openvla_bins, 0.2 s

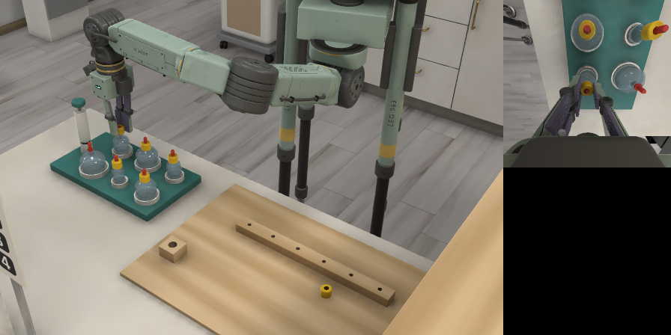R -312 -98 1484, 0 81 58, -60 46 -65, 19. Camera 883, 0 -81 -58

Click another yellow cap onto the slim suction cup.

128 130 129 128 128 128 0
